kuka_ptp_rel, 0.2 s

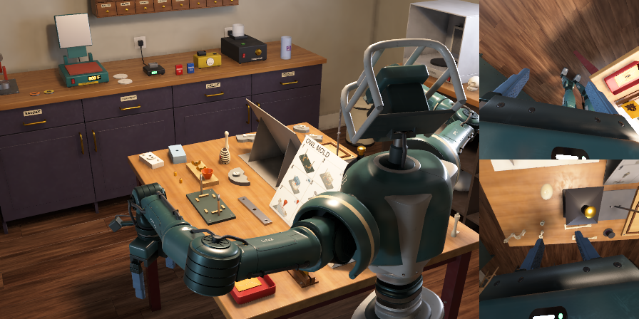R joints 97 90 -79 82 -94 108 96, 351 -602 306, 0 -2 -100, 97 -25 0, 60. L joints -18 106 18 109 104 -84 38, 379 426 267, 0 0 -100, 26 -97 0, 110. Torso joints 501. Base. Camera -427 1039 1053, 60 -67 -44, -75 -66 -1

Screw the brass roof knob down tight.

R: PTP_REL {A1 0.18, A2 3.04, A3 1.03, A4 3.37, A5 0.60, A6 1.28, A7 0.35}
L: PTP_REL {A1 0.02, A2 0.02, A3 0.01, A4 0.05, A5 0.00, A6 -0.01, A7 0.05}
